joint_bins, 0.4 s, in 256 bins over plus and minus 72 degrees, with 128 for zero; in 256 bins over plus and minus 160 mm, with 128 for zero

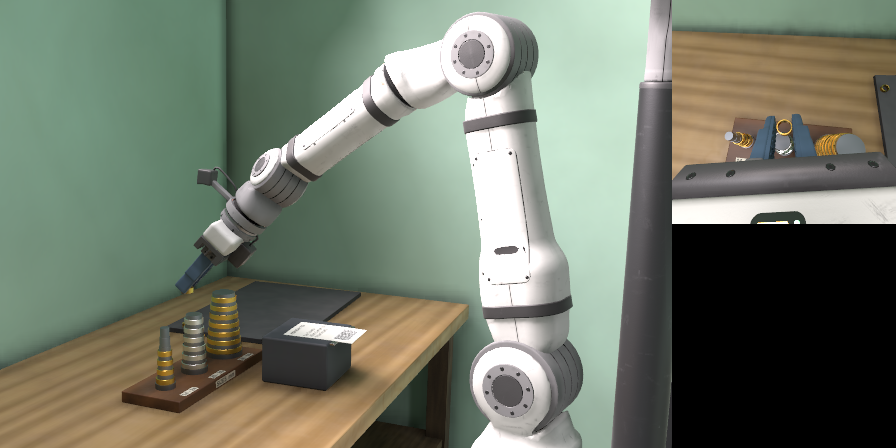R joints 13 5 119 42 22 123, 593 -69 159, 65 11 -75, 17 -99 0, 19. Torso joints 359. Base. Camera -77 1003 465, 36 -92 -17, -93 -37 2

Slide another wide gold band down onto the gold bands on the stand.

111 124 135 106 118 162 25 128 128 128 128
